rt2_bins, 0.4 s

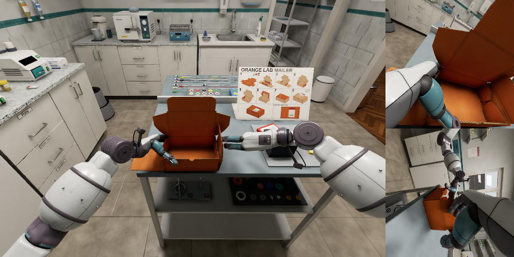R 735 -179 963, 69 36 -63, -27 93 24, 69, tips 21 13 153, 30 103 154, 6 102 154. L 747 78 901, 1 -83 -55, -96 -17 24, 119, tips 23 35 137, 30 -149 138, 7 -152 140. Base. Head 0 38. Camera 201 0 1457, 79 0 -62, 0 -100 0

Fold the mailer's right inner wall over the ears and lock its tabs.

0 146 160 138 125 128 125 107 128 128 128 128 128 128 128 128 128 128 128 128 128 128 128 0 128 128 128 128 128 128 128 128 128 128 128 128 128 128
